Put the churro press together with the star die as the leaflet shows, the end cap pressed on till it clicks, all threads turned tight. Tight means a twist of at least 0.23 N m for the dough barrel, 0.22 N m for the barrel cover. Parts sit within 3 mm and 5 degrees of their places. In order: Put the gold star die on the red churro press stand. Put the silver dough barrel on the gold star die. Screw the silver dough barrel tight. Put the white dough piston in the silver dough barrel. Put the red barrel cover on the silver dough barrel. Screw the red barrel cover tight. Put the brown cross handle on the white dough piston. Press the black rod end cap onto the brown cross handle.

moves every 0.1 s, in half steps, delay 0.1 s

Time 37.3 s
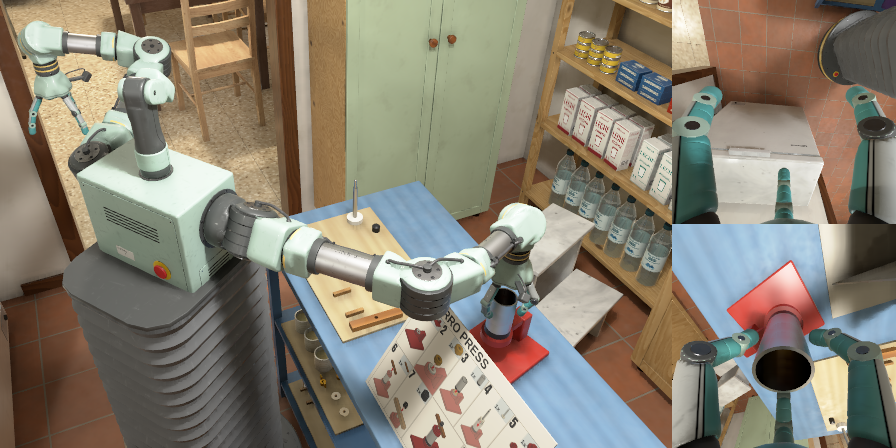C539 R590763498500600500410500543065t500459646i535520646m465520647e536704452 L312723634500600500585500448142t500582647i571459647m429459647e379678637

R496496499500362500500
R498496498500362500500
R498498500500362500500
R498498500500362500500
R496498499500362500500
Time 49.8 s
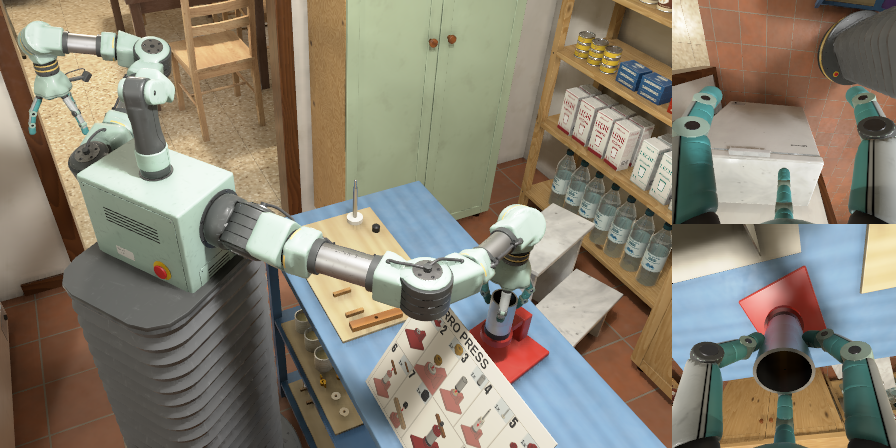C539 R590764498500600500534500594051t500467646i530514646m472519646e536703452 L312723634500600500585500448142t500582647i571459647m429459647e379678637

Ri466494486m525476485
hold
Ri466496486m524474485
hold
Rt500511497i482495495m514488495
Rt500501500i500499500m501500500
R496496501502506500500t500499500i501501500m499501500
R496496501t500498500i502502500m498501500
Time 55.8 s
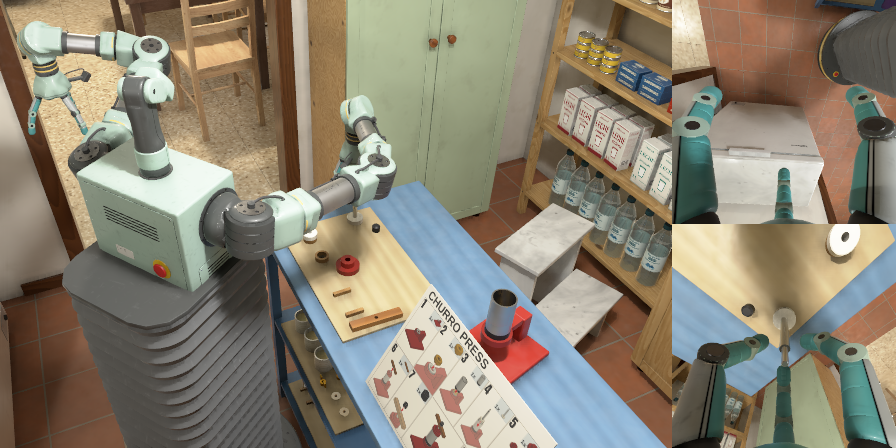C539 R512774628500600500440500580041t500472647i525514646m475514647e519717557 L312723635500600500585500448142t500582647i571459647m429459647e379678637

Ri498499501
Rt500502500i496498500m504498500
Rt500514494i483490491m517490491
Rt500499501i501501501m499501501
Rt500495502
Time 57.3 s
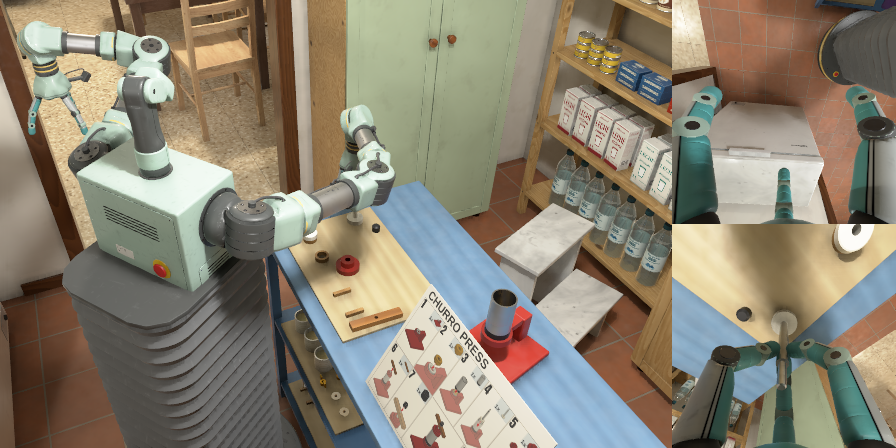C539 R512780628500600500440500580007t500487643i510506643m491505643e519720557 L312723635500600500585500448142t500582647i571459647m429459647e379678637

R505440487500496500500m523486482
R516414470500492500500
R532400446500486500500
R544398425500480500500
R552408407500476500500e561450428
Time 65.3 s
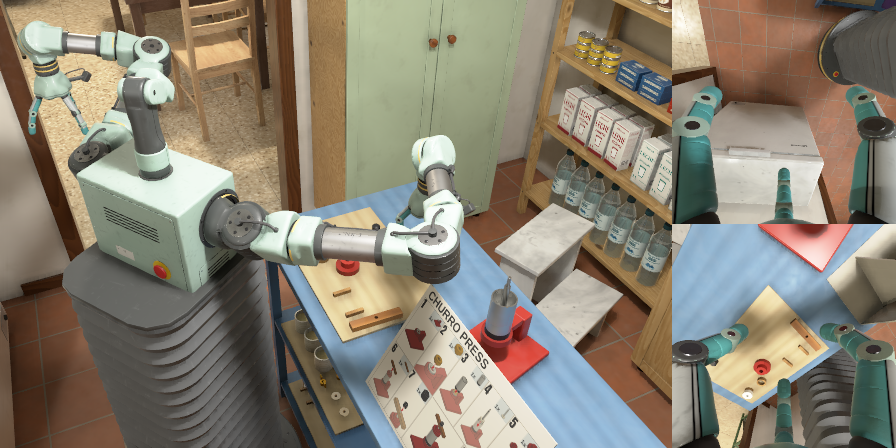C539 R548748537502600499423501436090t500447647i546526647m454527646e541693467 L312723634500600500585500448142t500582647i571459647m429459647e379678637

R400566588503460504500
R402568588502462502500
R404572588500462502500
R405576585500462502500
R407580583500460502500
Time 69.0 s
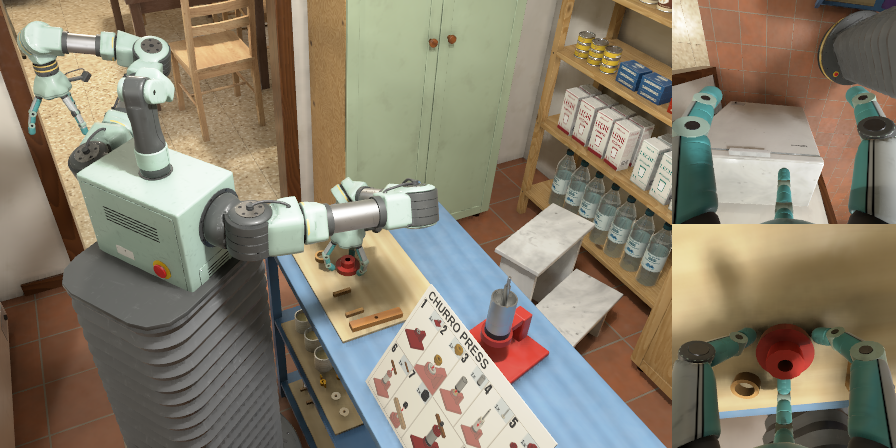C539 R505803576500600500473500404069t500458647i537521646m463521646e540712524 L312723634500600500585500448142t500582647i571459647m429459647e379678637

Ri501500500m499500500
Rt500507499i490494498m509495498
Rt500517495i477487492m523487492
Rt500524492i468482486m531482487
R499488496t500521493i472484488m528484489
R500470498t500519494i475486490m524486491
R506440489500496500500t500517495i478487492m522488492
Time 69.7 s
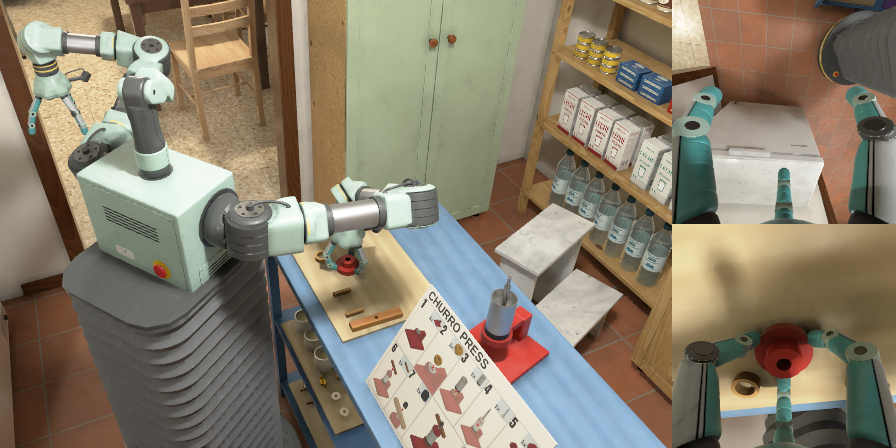C539 R505803576500600500473500404059t500462646i532519646m468518646e540712524 L312723634500600500585500448142t500582647i571459647m429459647e379678637

R517412474500490500500t500515496i479488493m520489494
R529394453500482500500t500514496i481489494m519490494
R540388437500476500500i481490494
R548392425500470500500t500513496i482490494m518491494e518426398
R555396419500466500500t500513497
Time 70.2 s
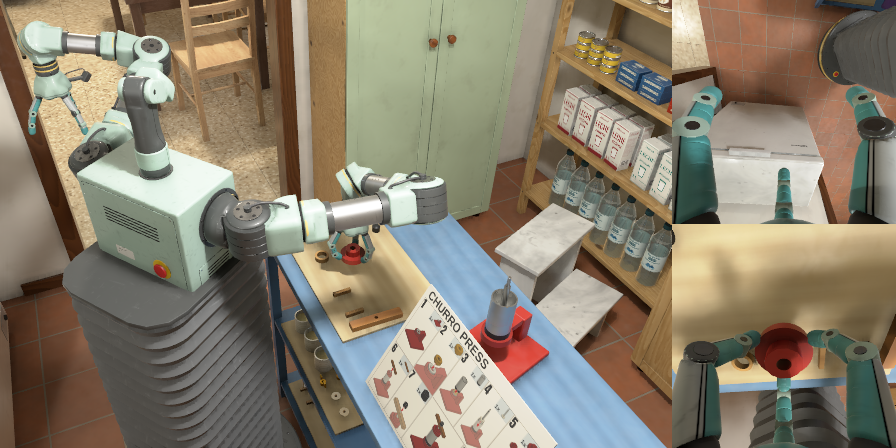C539 R509786570500600500481500402060t500462646i533519646m467519646e543701514 L312723635500600500585500448142t500582647i571459647m429459647e379678637

R558400416498464500500m518491495
R560404416498464500500
R564408413498464500500
R566410413500466500500
R567412410500466500500t500512497i483491495m517491495
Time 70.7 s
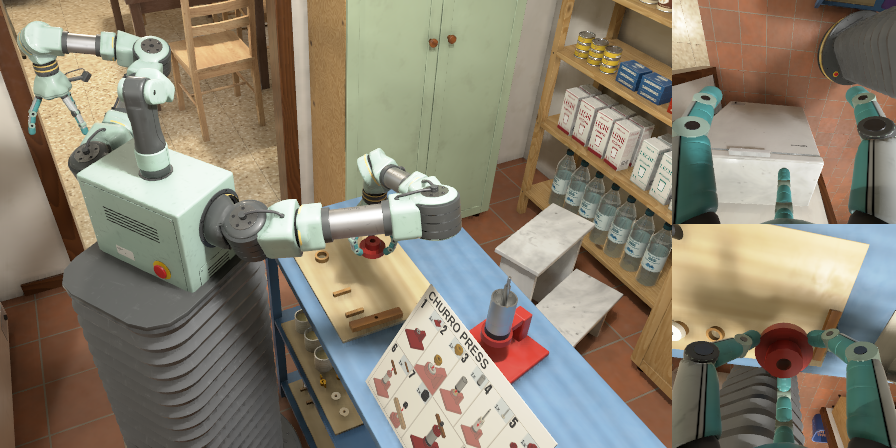C539 R522766553500600500506500400060t500462646i533519646m467519646e544690488 L312723634500600500585500448142t500582647i571459647m429459647e379678637

R569414412500464500500
R573418411498464498500
R577420410498464498500m517492495
R580424412498466498500
R584426411498466498500
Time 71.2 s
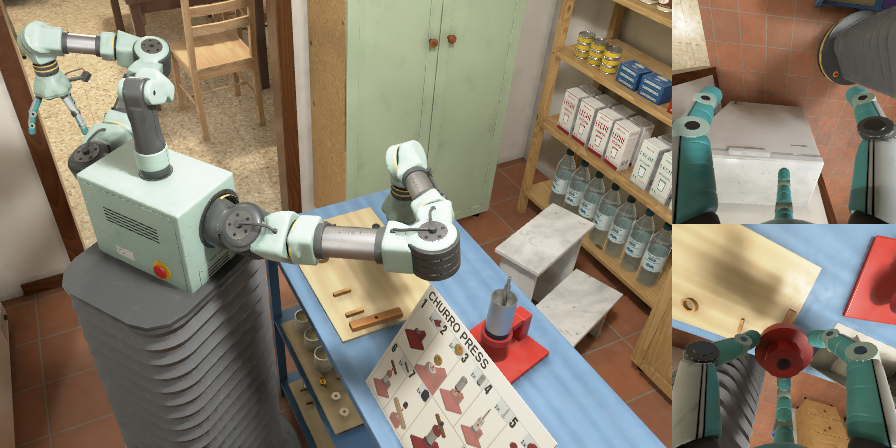C539 R536749535500600501531501405060t500462646i533519646m467519646e540693464 L312723634500600500585500448142t500582647i571459647m429459647e379678637

R586430411498466498500m516492495
R590434412498464498500
R594438413498464498500
R600444414498466498500
R605452417498466498500
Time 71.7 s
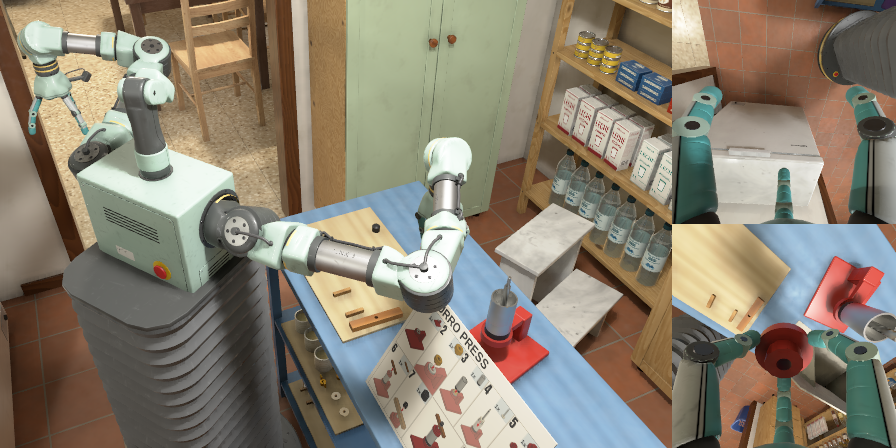C539 R555735517500600501554501416060t500462646i533519646m467519646e536700453 L312723634500600500585500448142t500582647i571459647m429459647e379678637

R610462422498466498500
R616476429498468498500
R620492438498470498500
R611506452497478496500
R590514469497486496500
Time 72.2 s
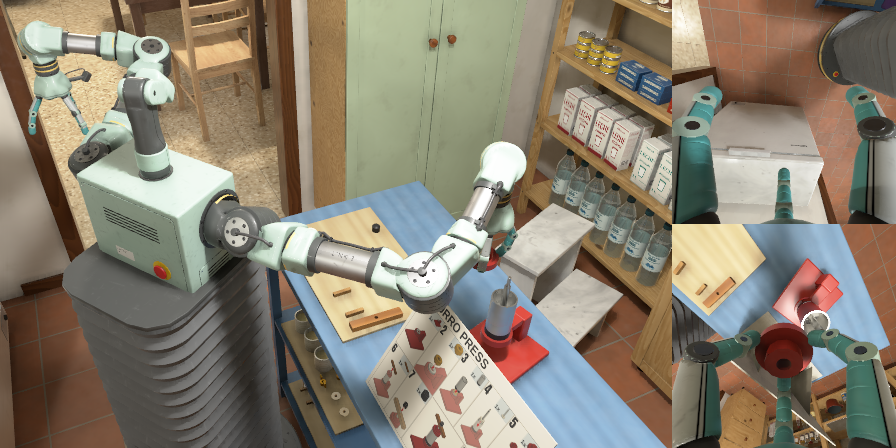C539 R575729503499600501571502430060t500462646i533519646m467519646e536699453 L312723634500600500585500448142t500582647i571459647m429459647e379678637

R560512483
R531506491
hold
R502496498
hold
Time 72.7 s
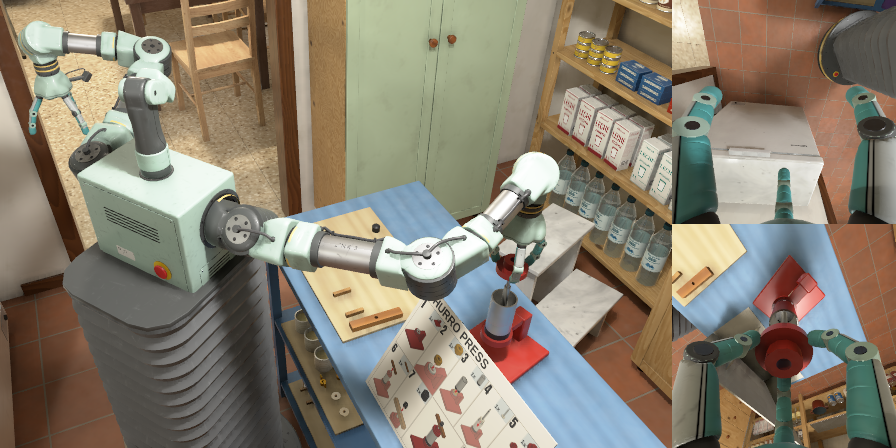C539 R591732498499600500577500436060t500462646i533519646m467519646e537696457 L312723634500600500585500448142t500582647i571459647m429459647e379678637

hold
R494506499501500496500
R492518500500500492500
R491532498501500485500
R491538498500500482500
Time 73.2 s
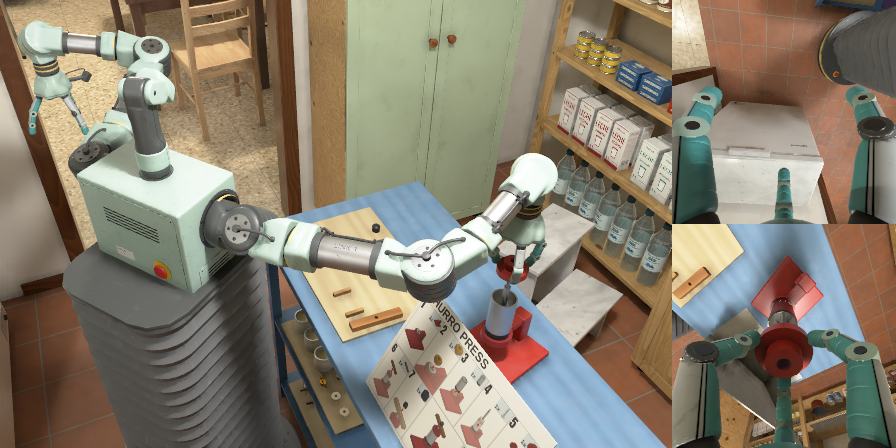C539 R591734498502600500577499436060t500462646i533519646m467519646e537697456 L312723634500600500585500448142t500582647i571459647m429459647e379678637

R489540496501500477500
R487538499501500475500
R487532499501500477500
R488526500502500481500
R492522500
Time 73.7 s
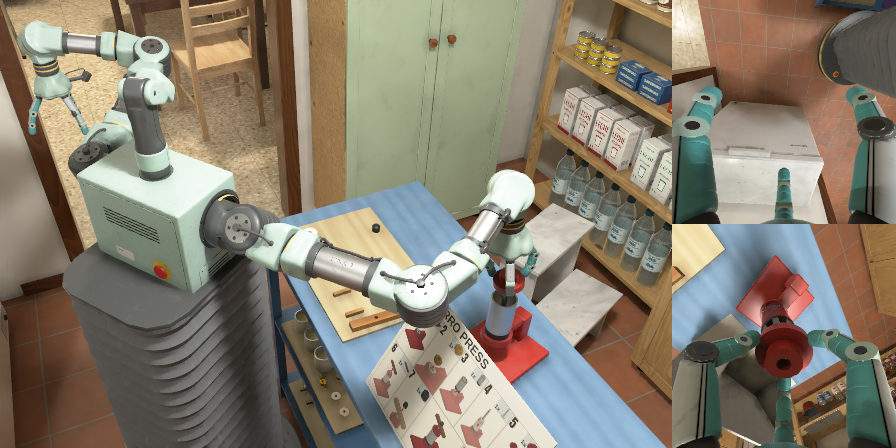C539 R590742498517599500576487436060t500462646i533519646m467519646e534706449 L312723634500600500585500448142t500582647i571459647m429459647e379678637

R494518499
R496516499
R496514499500500502500
R500514498500500512500
R504512499499500523500
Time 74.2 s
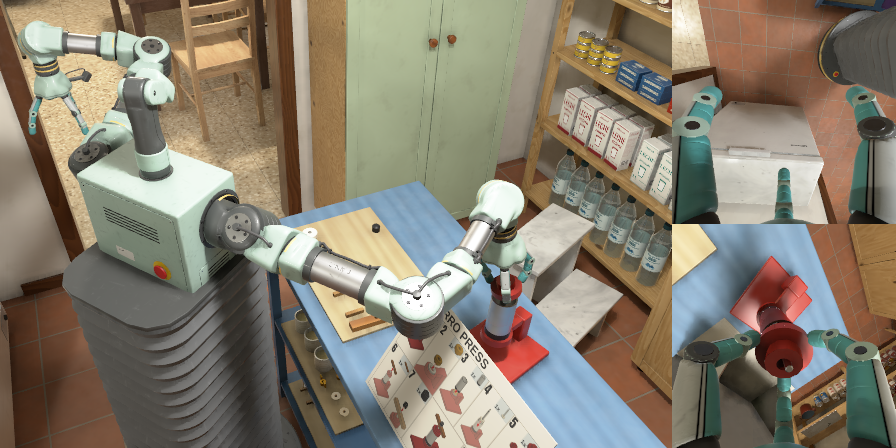C539 R589747498521598501575484436060t500462646i533519646m467519646e532709446 L312723634500600500585500448142t500582647i571459647m429459647e379678637

R508512498498500529500
R508514500500500529500
R504516499501500522500
R500516500501500514500
R498514498t500511497i483492495m517492495
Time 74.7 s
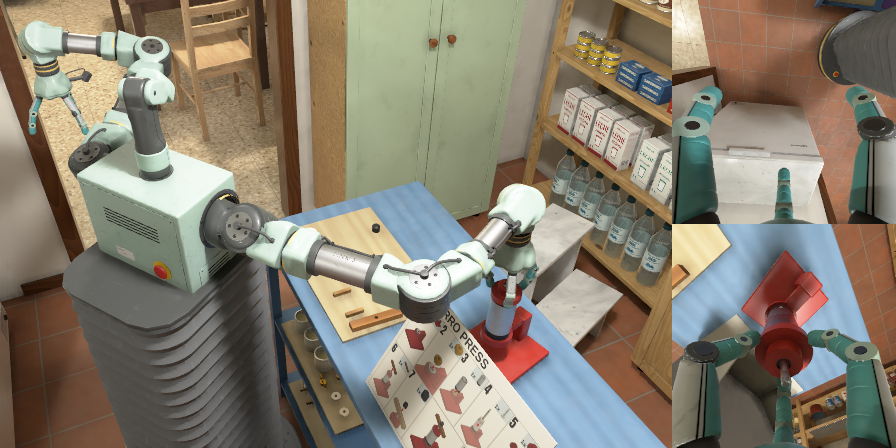C539 R590751498503600500577498436060t500462646i533519646m467519646e535703452 L312723634500600500585500448142t500582647i571459647m429459647e379678637

R496512499
R496506499
R498506498500504500500
R498506498498522500500
R498506498500546500500i481491494
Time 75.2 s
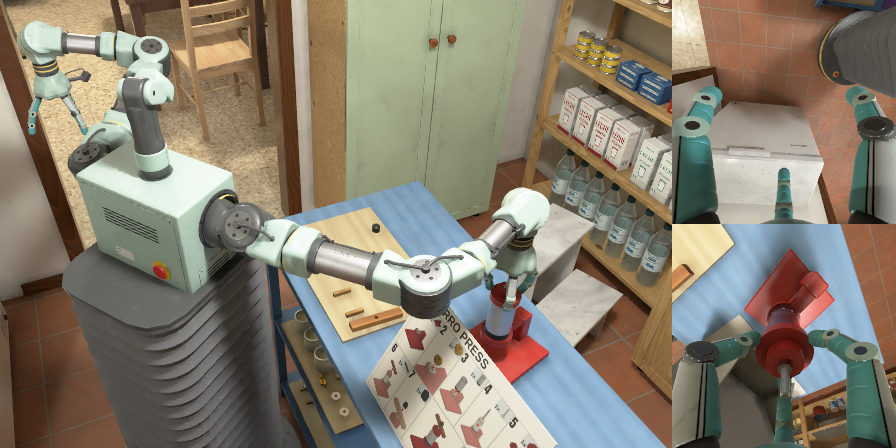C539 R590753498500600500576500436060t500462646i533520647m468520646e536703453 L312723634500600500585500448142t500582647i571459647m429459647e379678637

R498504498500580500500
R499502496500608500500t500512497m517490494
R498500498500626500500
R498500498500634500500m519491494
R498500498500636500500i482490494
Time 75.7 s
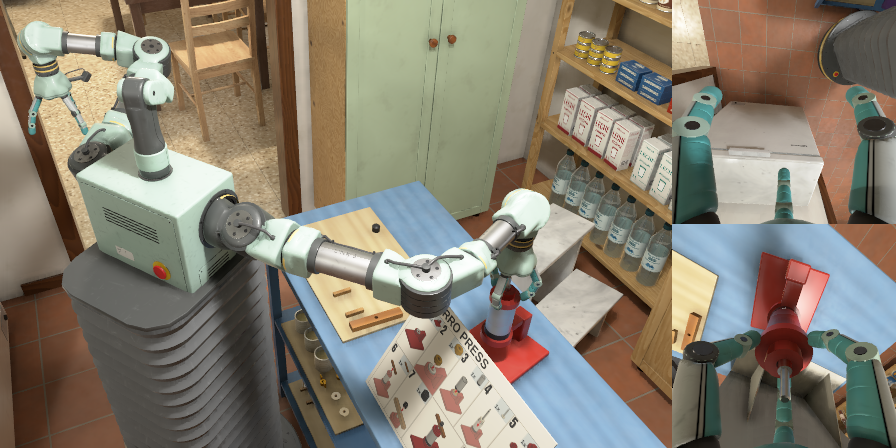C539 R590754498500600500531500405060t500462646i532520646m467519646e536703453 L312723634500600500585500448142t500582647i571459647m429459647e379678637

R498500498500636500500
R498500498500636500500
R498500498500636500500
R498500498500636500500
R498500498500636500500
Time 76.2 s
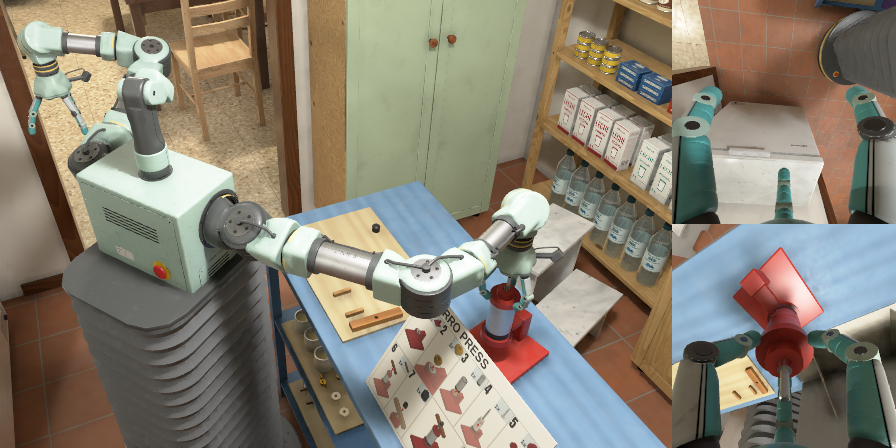C539 R590754498500600500439500421060t500462646i533519646m468520646e536703453 L312723634500600500585500448142t500582647i571459647m429459647e379678637

R498500498502636500500
R498500498502636500500
R498500498502636500500
R498500498500636502500
R498498498500636502500i481492494m517489494
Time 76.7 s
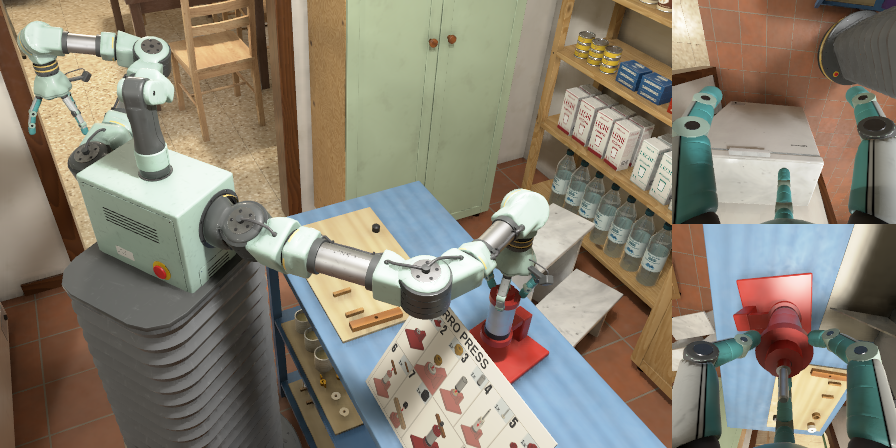C539 R590754498501600500400501495060t500462646i533519646m468520646e536703453 L312723634500600500585500448142t500582647i571459647m429459647e379678637

R498498498500638502500
R498498498500638500500
R498498498500636500500
R498498498500636500500
R498498498502634500500
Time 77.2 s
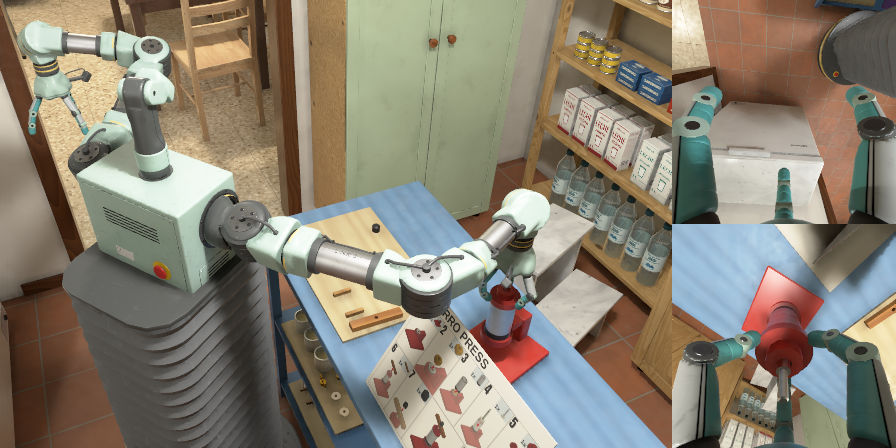C539 R590754498500600500448500586059t500462646i533520646m468519646e536703453 L312723634500600500585500448142t500582647i571459647m429459647e379678637

R498498498502636500500
R498498498500634500500
R498498498500636500500
R498498498500632500500
R498498498500614500500
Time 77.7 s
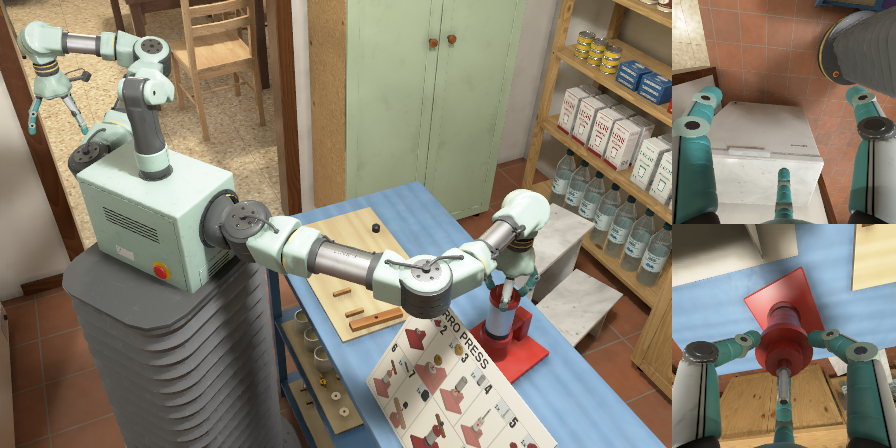C539 R590754498500600500532500595059t500462646i532520646m467519646e536703453 L312723634500600500585500448142t500582647i571459647m429459647e379678637

R498498498500588500500
R498498498500554500500
Ri481490494m519491494
R498498498502510498500
hold
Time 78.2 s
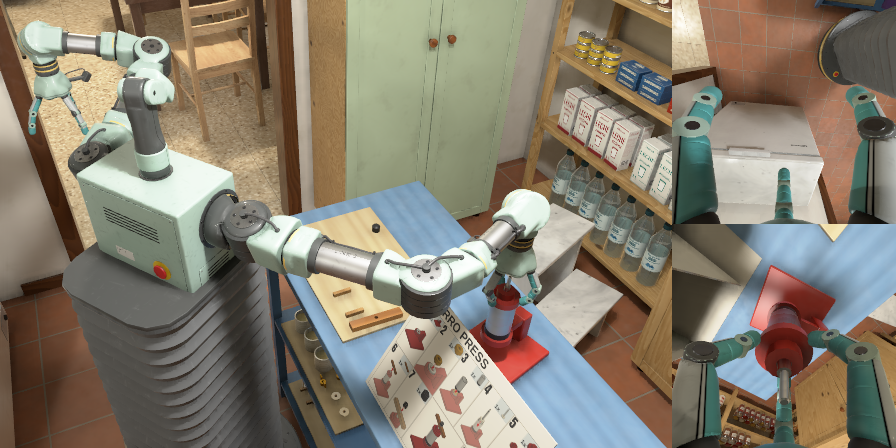C539 R590754498500600500585501553059t500462646i532520646m467519646e536703453 L312723634500600500585500448142t500582647i571459647m429459647e379678637

hold
R498498498500500500500
Rt500506499i490495498m509495498
Rt500499500i499500500m501500500
R498498500500488500500t500498500i501501500m499501500
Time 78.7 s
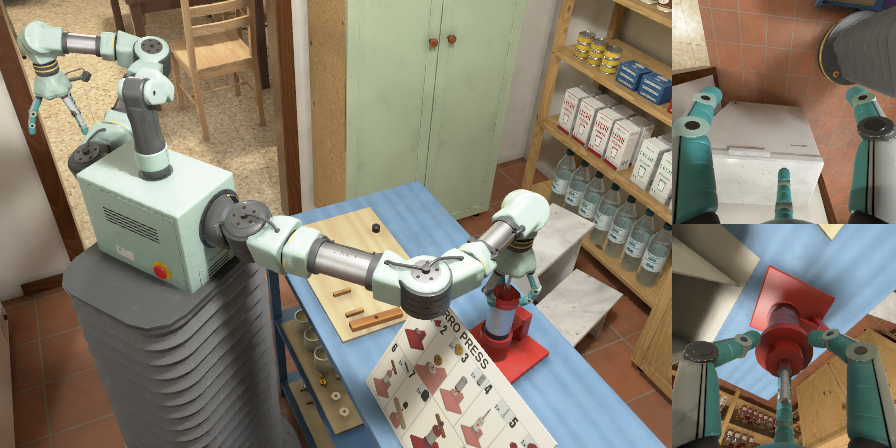C539 R590754498500600500585500552060t500462646i533519646m468519646e536703453 L312723634500600500585500448142t500582647i571459647m429459647e379678637

R498498498500466500500t500497500i502501500m498501500
R498498498500434500500t500497500i503502500m497502500
R498498498500402498500t500495500i505502500m495503500
R498498498500378498500t500496500m496502500
R498496500500366498500
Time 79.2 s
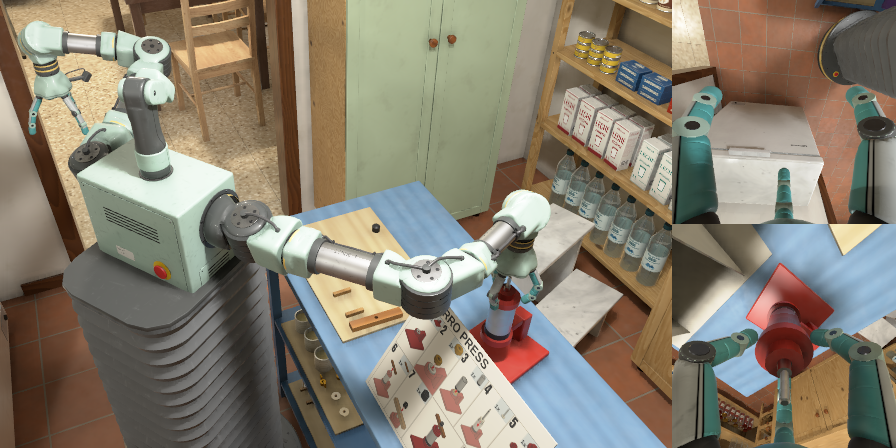C539 R590755498500600500566500576068t500458646i536522646m464522646e536703453 L312723634500600500585500448142t500582647i571459647m429459647e379678637

R496496501500362500500
R496496501500362500500
R496496499500362500500
R498496498500362498500
R498498498500360498500
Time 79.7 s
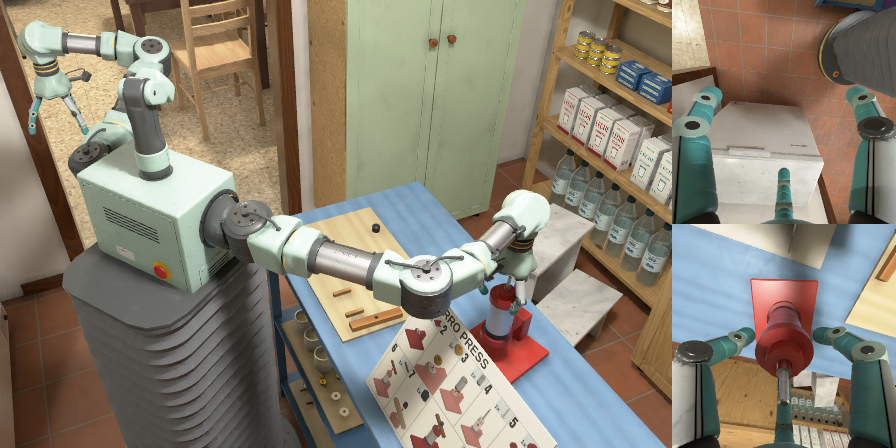C539 R590755498500600500474500597074t500455646i539523646m462523646e536703453 L312723634500600500585500448142t500582647i571459647m429459647e379678637

R498496498500360498500
R496496499500360500500
R496496499500360500500
R496496501500360500500
R498496500500360498500
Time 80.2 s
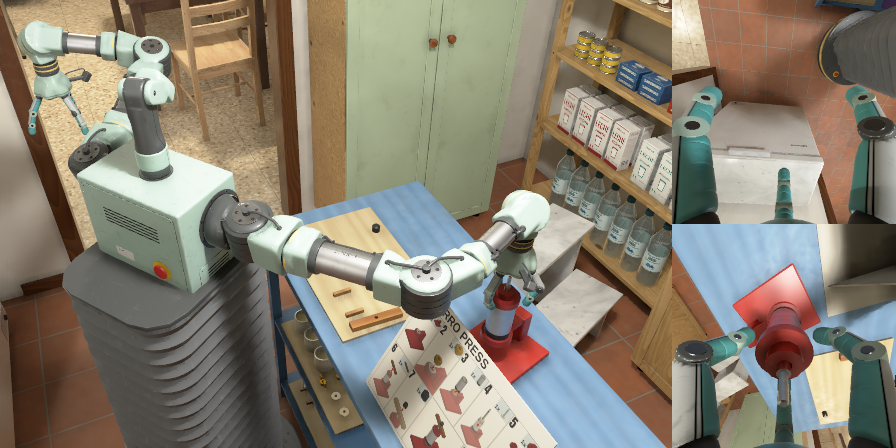C539 R590755497500600500405500530074t500455646i539523646m462523646e536703453 L312723634500600500585500448142t500582647i571459647m429459647e379678637

R498498498500362498500
R498496498500362498500
R496496499500362500500
R496496499500360500500
R498496500500360500500
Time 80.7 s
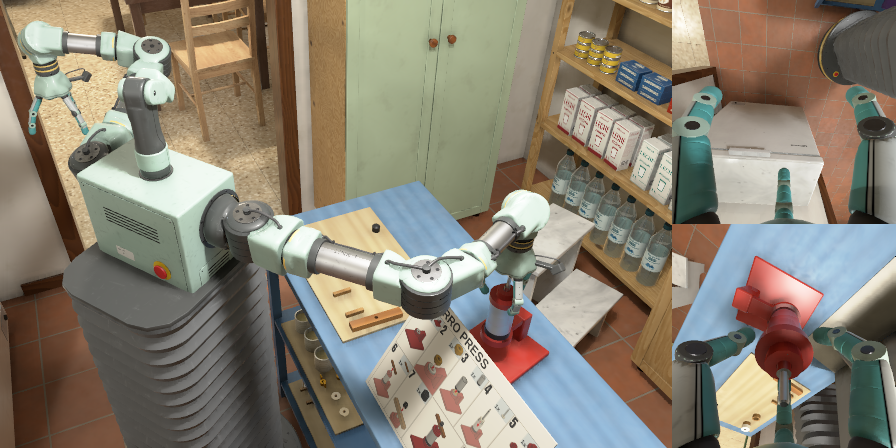C539 R590755498500600500417500444074t500455646i539523646m462523646e536703453 L312723634500600500585500448142t500582647i571459647m429459647e379678637

R498498498500360500500
R498498498500360500500
R496496499500360500500
R496496499502372500500
R496496499502394500500
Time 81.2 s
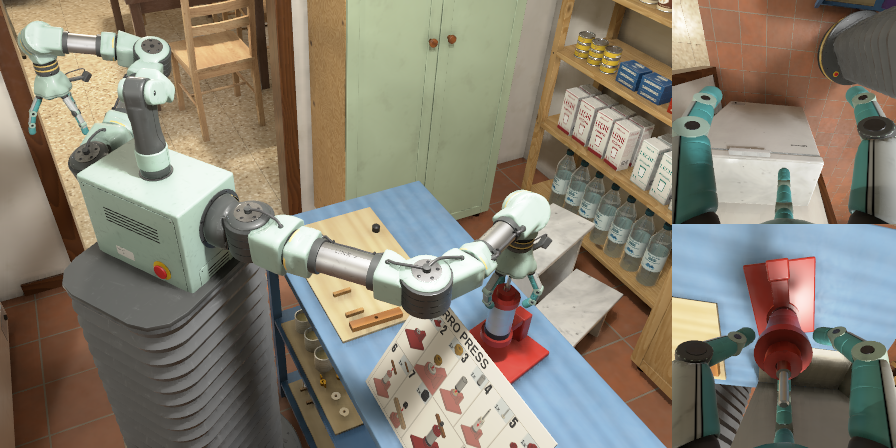C539 R590755498500600500503500400074t500455646i539523646m462523646e536703453 L312723634500600500585500448142t500582647i571459647m429459647e379678637

R498496498502426500500
R498496500500460498500
hold
hold
hold
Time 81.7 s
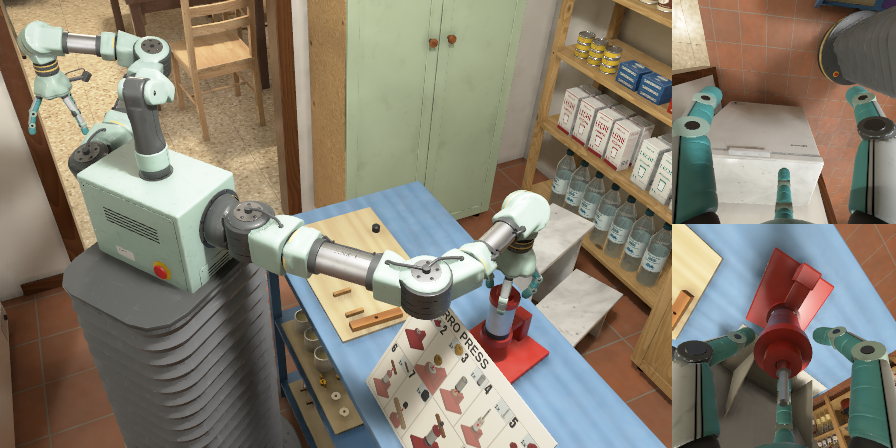C539 R590755498500600500560500420074t500455646i539523646m462523646e536703453 L312723634500600500585500448142t500582647i571459647m429459647e379678637

R496496499500500500500
hold
Rt500504500i496497500m504497500
hold
Rt500504500
Rt500504500i496498500m504498500
R498498498500512500500t500504500i496498500m503498500
